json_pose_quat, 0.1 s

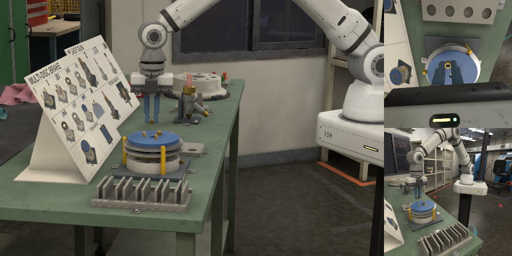R 627 -252 130, 0 -1 -100, -84 55 -1, 12. Base. Camera 1468 1197 545, -54 -80 -25, -83 55 2
{"arm": {"position": [0.627, -0.252, 0.130], "rotation": [0.003, 0.476, -0.880, 0.007], "gripper": 0.012}, "base": [0.000, 0.000, 0.000]}

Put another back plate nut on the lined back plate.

{"arm": {"position": [0.656, -0.230, 0.136], "rotation": [0.001, 0.650, -0.760, 0.007], "gripper": 0.000}}
